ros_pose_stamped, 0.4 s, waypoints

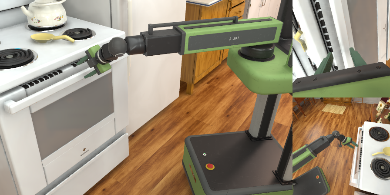R 827 -33 858, 57 -56 -61, -43 42 -80, 54. Camera 736 1192 1451, -13 -84 -52, -99 15 1
pose: {position: {x: 0.8272, y: -0.0333, z: 0.8577}, orientation: {x: -0.347, y: 0.826, z: -0.409, w: 0.172}}
gripper: {position: 0.0537}

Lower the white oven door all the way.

pose: {position: {x: 0.8344, y: -0.0364, z: 0.8423}, orientation: {x: -0.348, y: 0.843, z: -0.379, w: 0.159}}
